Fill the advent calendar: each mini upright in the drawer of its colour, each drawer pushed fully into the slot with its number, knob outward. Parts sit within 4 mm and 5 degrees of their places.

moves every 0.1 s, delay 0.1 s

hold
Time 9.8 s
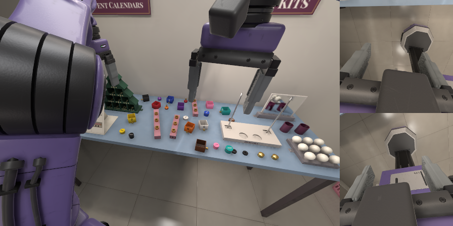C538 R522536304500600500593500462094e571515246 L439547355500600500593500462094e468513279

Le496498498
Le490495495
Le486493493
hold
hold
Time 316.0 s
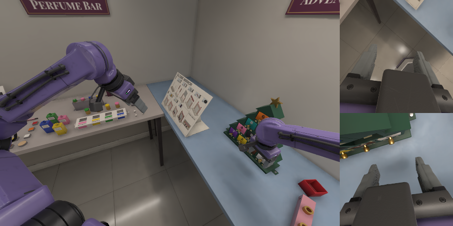C538 R603631326525596508527501404072e606539249 L466570350528588537580500440072e384559296

R538508443496508513500e537510446
R546509451496509512500e533516450
R554509460497509510500e528520456
R561508472498508509500e522522468
R565507483498507507500e516522480
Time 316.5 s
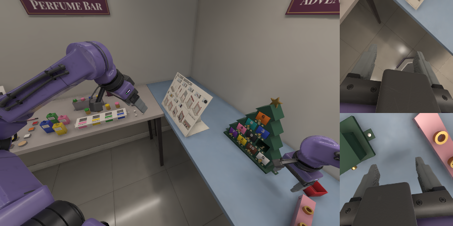C538 R622634307510599502515501401072e620546229 L466570350528588537580500440072e383559296

R567507492498507506500e511522494
R567507498499507505500e507520505
R561507503499506504500e504519513
R553507505500505504500
R537507505500504502500
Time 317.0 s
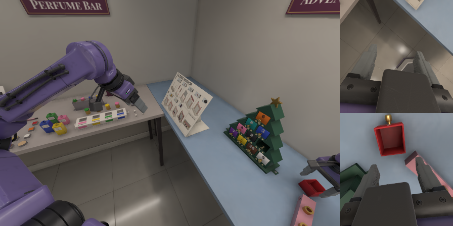C538 R648637306501600500506500400072e623554230 L466570350528588538580500440072e383559296

R522507503500503501500
R510505502
hold
hold
hold
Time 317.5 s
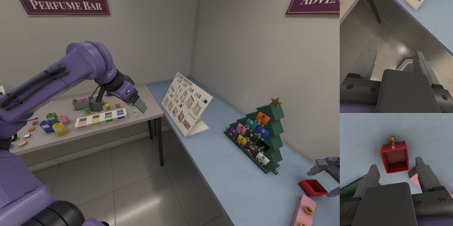C538 R654639306500600500504500400072e623557233 L466570350528588538580500440072e384559296

R500505500
R500511501
R500520501500501501500
R500525501
R500523500
R500517500
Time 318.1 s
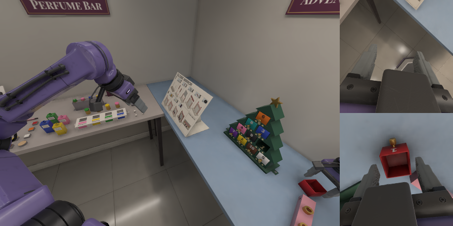C538 R654645307499600500503500400072e623560236 L466570350528588537580500440072e384559296

R500510500
hold
hold
hold
R500500500500500500479
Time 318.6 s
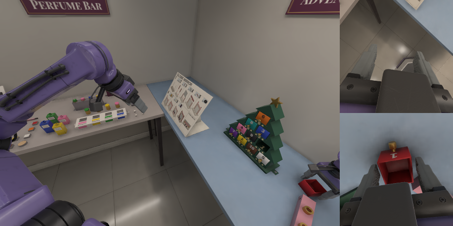C538 R654649307499600500503500400072e623561236 L466570350528588538580500440072e384559296

hold
hold
hold
R500499500
R500494500
R500489500500499500500
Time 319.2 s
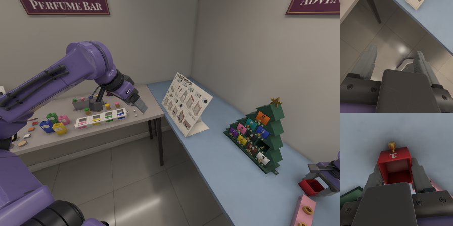C538 R654648307499600500503500400053e623561236 L466570350528588537580500440072e384559296

R500487500500495500500
R500487499500490500500e502499493
R500487499500482500500
R500487500500475500500
R500486500500469500500
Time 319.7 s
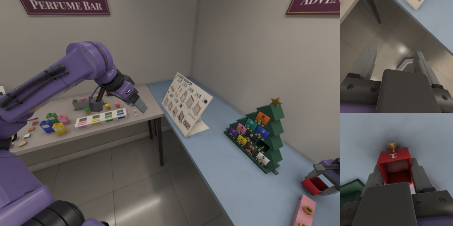C538 R654643307499600500520500402053e624560234 L466570350528588537580500440072e384559296

R499486500500466500500
R499487500500464500500
R499487500500464500500
R500488501500464500500e502504493
R499489501500464500500
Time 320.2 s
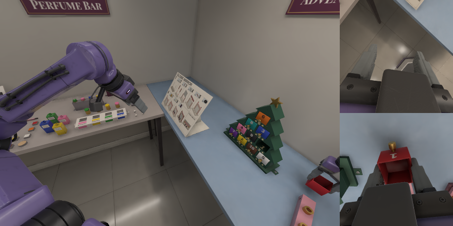C538 R654638307500600500565500424053e624560232 L466570350528588537580500440072e384559296

R499490500500463500500
R499490500500463500500
R499490500500464500500
R499490501500464500500
R499491500500464500500
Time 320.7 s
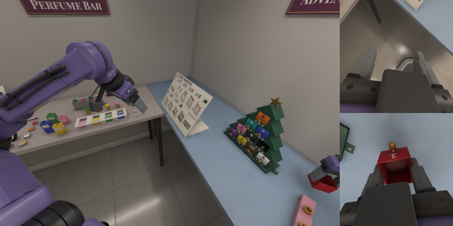C538 R653633307500600500595500468053e625560230 L466570350528588537580500440072e384559296

R499492501500464500500
R499493500500464500500e502505496
R499494500500464500500e502506497
R500495500500463500500e502506497
R500497501500463500500
